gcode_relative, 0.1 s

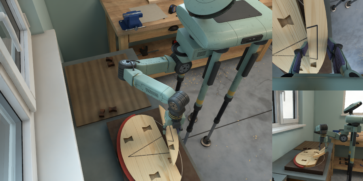R 434 380 122, -1 -1 -100, -98 18 0, 57. Base. Camera 777 874 1097, -20 -62 -76, -96 29 1

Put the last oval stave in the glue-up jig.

G91 G1 X-2.8 Y8.6 Z-7.3 A0.0 B0.0 C3.3 S47.0
